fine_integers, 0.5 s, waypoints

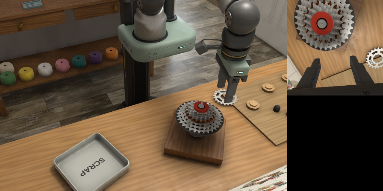R 648 -52 178, 0 0 -100, -95 30 0, 54. Base. Camera 1123 -512 711, -68 30 -66, 41 91 0
64788,-5206,17824,-18553,25286,0,5355,0,0,0

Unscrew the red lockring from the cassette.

64551,-12118,18295,-9266,30017,-16,5355,0,0,0
